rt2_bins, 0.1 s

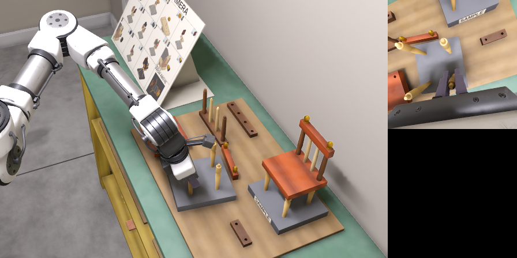R 667 -70 88, 36 -5 -93, -15 -99 -1, 13. Base. Camera 323 -761 1020, 32 64 -70, 90 -43 2

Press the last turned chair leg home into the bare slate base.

0 128 128 128 128 129 128 255 128 128 128
